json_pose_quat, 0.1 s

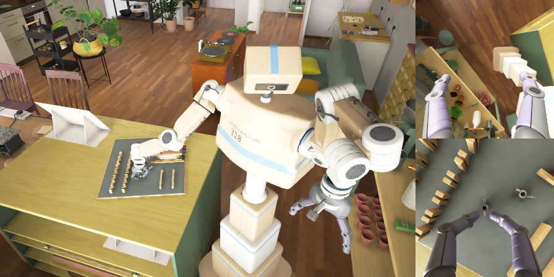R 326 -580 29, -6 -31 -95, -98 18 0, 18, tips 0 -17 146, 0 17 146. L 339 424 615, 0 0 -100, 0 -100 0, 126, tips 0 75 146, 0 -74 147. Base. Camera 816 540 1241, -53 -57 -63, -73 68 -1
{"right": {"position": [0.326, -0.580, 0.029], "rotation": [0.122, 0.633, -0.758, 0.099], "gripper": 0.018, "thumb": [0.000, -0.017, 0.146], "index": [0.000, 0.017, 0.146]}, "left": {"position": [0.339, 0.424, 0.615], "rotation": [0.000, 1.000, 0.000, -0.001], "gripper": 0.126, "thumb": [0.000, 0.075, 0.146], "index": [0.000, -0.074, 0.147]}, "base": [0.000, 0.000, 0.000]}

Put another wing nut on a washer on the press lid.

{"right": {"rotation": [0.122, 0.633, -0.758, 0.100], "gripper": 0.014, "thumb": [0.000, -0.013, 0.146], "index": [0.000, 0.013, 0.146]}}
